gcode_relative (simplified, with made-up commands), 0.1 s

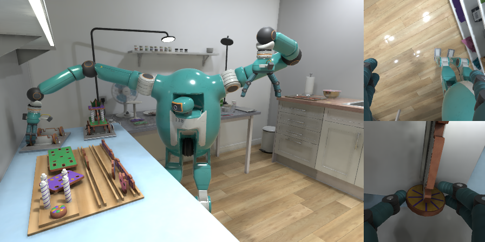R 222 -811 47, 8 -19 -98, 88 47 -3, 47, tips 0 -33 145, 12 27 145, -12 36 146. L 316 314 299, 0 0 -100, 0 -100 0, 126, tips 0 75 145, 12 -74 147, -12 -74 147. Base. Camera 1250 3 414, -97 -3 -25, -3 100 0

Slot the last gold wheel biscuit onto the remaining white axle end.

T1 G91 G1 X0.3 Y-0.3 Z-0.3 A0.0 B0.0 C0.0 S32.4
